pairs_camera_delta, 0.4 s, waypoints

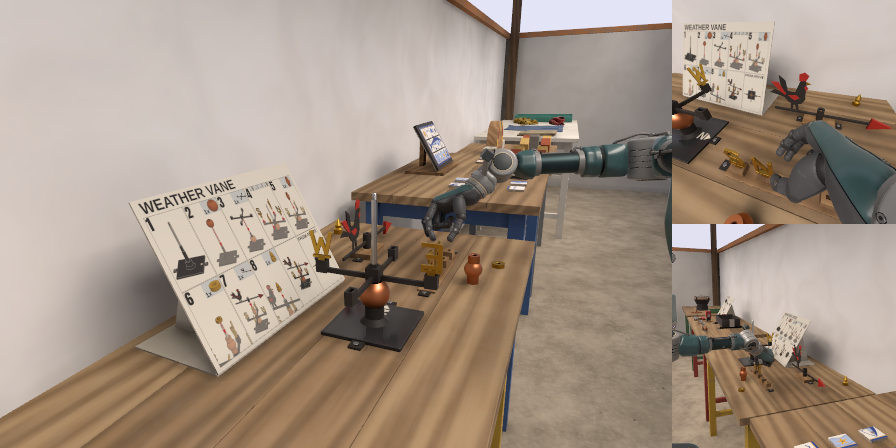R 247 26 1102, -24 93 -29, -91 -10 41, 26, tips 15 27 124, 24 67 125, 6 68 125, -10 40 66, -21 39 60. Base. Camera 429, -2 -96 -28

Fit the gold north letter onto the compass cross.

position x=-11 y=+38 z=-13 rotation rx=+0.2 ry=+0.3 rz=+0.1 grip=-1 thumb thumb_x=+0 thumb_y=+0 thumb_z=+0 index index_x=+0 index_y=+0 index_z=+0 middle middle_x=+0 middle_y=+0 middle_z=+0 ring ring_x=+0 ring_y=+0 ring_z=+0 little little_x=+0 little_y=+0 little_z=+0 | base forward=+0 left=+0 turn_left=+0.0
